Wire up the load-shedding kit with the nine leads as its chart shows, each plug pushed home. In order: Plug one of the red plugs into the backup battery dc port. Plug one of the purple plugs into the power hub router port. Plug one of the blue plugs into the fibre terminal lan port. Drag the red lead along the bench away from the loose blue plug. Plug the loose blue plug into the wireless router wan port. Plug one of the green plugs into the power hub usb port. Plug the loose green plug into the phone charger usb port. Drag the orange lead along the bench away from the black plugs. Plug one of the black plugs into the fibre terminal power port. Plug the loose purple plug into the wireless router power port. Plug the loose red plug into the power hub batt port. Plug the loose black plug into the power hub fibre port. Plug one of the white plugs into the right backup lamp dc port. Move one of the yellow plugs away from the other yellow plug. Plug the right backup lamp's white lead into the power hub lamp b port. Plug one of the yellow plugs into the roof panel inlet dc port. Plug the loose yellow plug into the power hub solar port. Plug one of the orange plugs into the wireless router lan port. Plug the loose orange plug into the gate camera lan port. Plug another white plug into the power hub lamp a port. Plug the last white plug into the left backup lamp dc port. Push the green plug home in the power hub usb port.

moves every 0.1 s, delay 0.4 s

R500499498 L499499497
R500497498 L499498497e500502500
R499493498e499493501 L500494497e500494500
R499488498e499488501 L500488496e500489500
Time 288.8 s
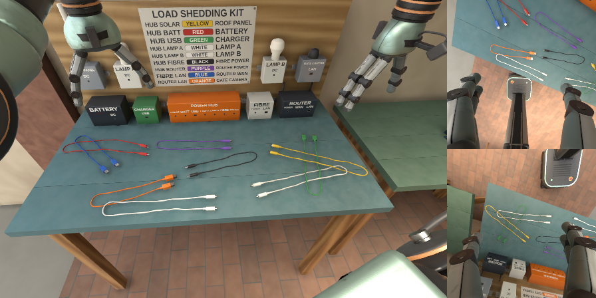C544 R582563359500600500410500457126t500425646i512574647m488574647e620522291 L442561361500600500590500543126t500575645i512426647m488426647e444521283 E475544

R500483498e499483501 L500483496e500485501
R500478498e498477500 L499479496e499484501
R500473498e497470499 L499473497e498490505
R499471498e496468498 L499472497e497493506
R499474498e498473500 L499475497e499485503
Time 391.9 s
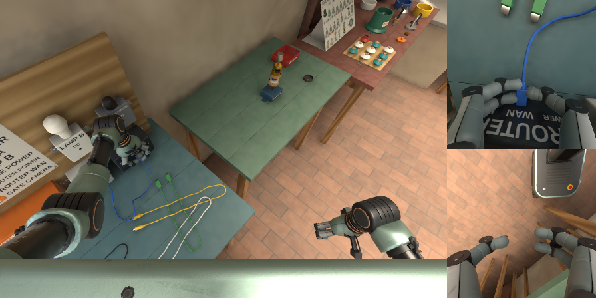C558 R587685286500600500400500501037t500473629i512526630m488526630e603610210 L418696361509599505432510428007t500514628i512493631m488488630e423615283 E500558

L502499497
hold
hold
hold
hold
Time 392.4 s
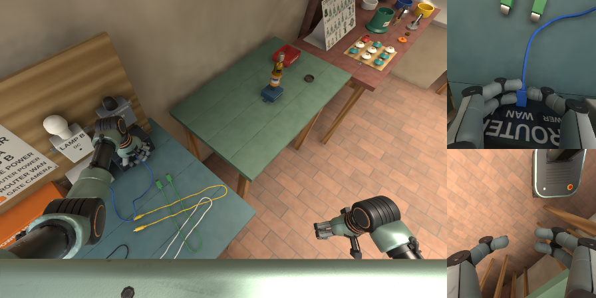C558 R588685285500600500400500501037t500473629i512526630m488526630e605610209 L420696359508599506432510428007t500514628i512493631m488487630e425617279 E500558

hold
R503500502500510500500t500505500i500495500m500495500 L501499498t500483489i500515490m500514492
R506500506500521500500 L501499499t500494496i500502496m500504497
R509500510500529500500i500495500m500495500 L501498498t500508500i500487499m500491500
R510501512500534500500t500502500i500497500m500497500 L502497497t500513502i500482500m500487500
R511501513500537500500t500497500i500499500m500499500 L504490494t500514503i500482501m500487501
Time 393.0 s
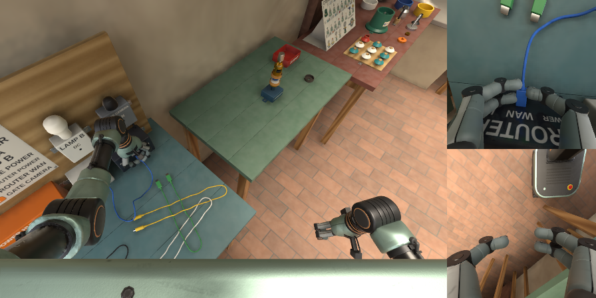C558 R588685285500600500400500503036t500473629i512526630m488526630e605610209 L420696359509599506432510428007t500514628i512493631m488487630e425617279 E500558

R511501513500537500500t500503498i500496498m500496498 L507483491499500501500t500508502i500490501m500493501
R511501512501537500500t500502500i500499500m500499500 L516482482498500503500t500502500i500497500
R511501512501537500500t500504499i500497499m500497499 L526484473497501504500
R511500512500537500500t500499501i500501501m500501501 L528484465496502505500t500499499
R510500512500537500500t500500501 L523481461497505505500
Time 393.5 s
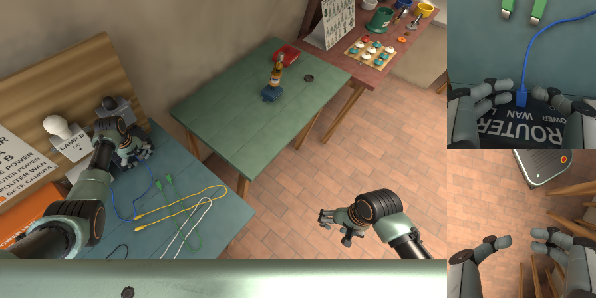C558 R592685291500600500418500557027t500476629i512521630m488521630e607611215 L420693358508599506432510428035t500527631i512475631m488475631e425619276 E500558

R510501513500537500500 L509477457498510503500
R510501513500537500500 L495475455499515501500
R510500513500537499500 L486480451499519500500
R509500513500537499500 L483488449499521500500
R509500513500538500500 L482495446499521500500
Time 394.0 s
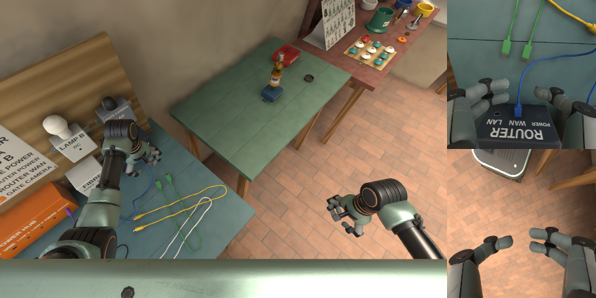C558 R598686298500600500472500596024t500479629i512519630m488519630e608612222 L432684342501600501427501431036t500527629i512474631m488474631e431626259 E500558

R510500512501538500500 L483499446499521500500
R511501512501537500500 L484503448499521500500
R511501513500537500500 L484507449500521500500
R511501514500537500500 L485512450500520500500
R510500513500536499500 L486516456500518500500
